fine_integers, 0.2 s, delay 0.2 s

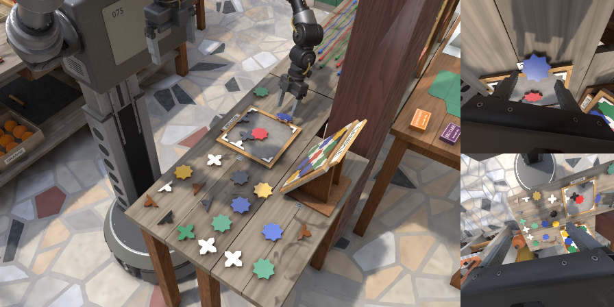R 314 -47 1332, 0 0 -100, 0 100 0, 110. L 398 409 864, 2 -35 -94, 95 -29 13, 73. Base. Camera 944 -603 1879, -42 51 -75, 78 63 0
31366,-4659,133185,-2,-31402,-3,11000,39764,40860,86395,22895,16519,-2736,7268,0,0,0

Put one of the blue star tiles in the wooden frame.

31296,-4629,133201,0,-31409,2,11000,39684,40900,85950,22877,16515,-2685,7268,-1,2,1
